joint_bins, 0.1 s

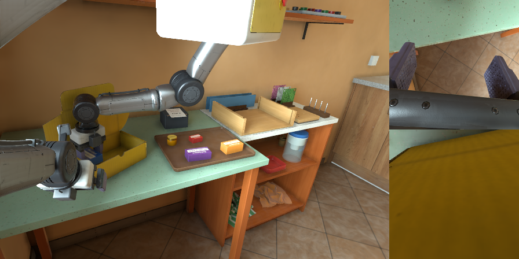R joints 21 -8 -54 67 7 -83 58, 411 95 56, 10 -1 -99, -9 -100 0, 53. L joints -24 63 -37 122 27 -22 0, 227 258 122, 38 -52 -76, -80 -60 0, 94. Torso joints 535. Base. Camera -209 522 485, 42 -80 -42, -87 -49 6

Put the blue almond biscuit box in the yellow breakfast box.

128 127 128 121 127 133 128 129 128 128 128 128 128 128 128 255 128 128 128 128
